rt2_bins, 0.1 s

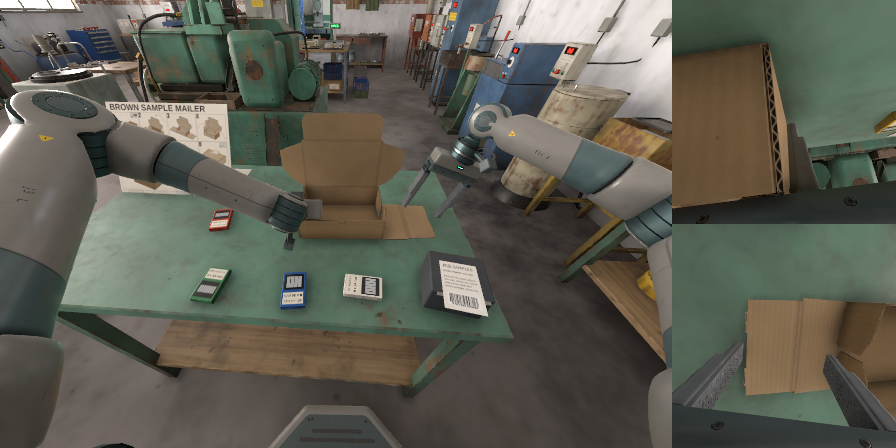R 657 -248 63, 0 32 -95, 6 95 32, 100. L 704 110 28, 81 1 -58, -1 100 0, 9. Base. Head 1 43. Camera 138 0 483, 73 1 -69, 2 -100 0

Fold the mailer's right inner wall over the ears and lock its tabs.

0 128 128 128 128 128 128 56 128 128 128 128 128 128 255 128 128 128 128 128
